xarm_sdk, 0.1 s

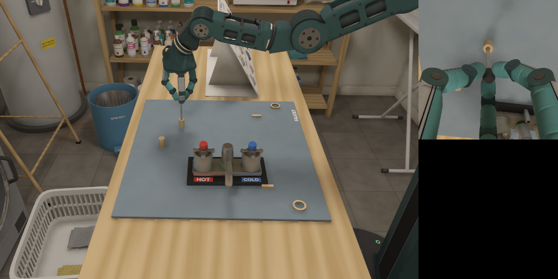R 704 88 119, 0 0 -100, -99 11 0, 10, tips 0 -13 152, 12 7 151, -11 7 152. Base. Camera 390 1001 680, 19 -78 -60, -97 -25 1
arm.set_servo_cartesian([704.1, 88.1, 119.3, -179.9, 0.0, -96.3])
arm.set_gripper_position(58)
arm.move_thumb(0.0, -12.9, 151.6)
arm.move_index(12.0, 6.9, 151.4)
arm.move_middle(-11.5, 6.6, 151.7)
base.move(0.0, 0.0, 0.0)

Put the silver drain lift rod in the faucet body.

arm.set_servo_cartesian([688.8, 100.4, 139.5, -179.9, 0.1, -101.3])
arm.set_gripper_position(0)
arm.move_thumb(0.0, -5.6, 147.9)
arm.move_index(3.2, 2.0, 146.7)
arm.move_middle(-1.4, 1.2, 146.0)
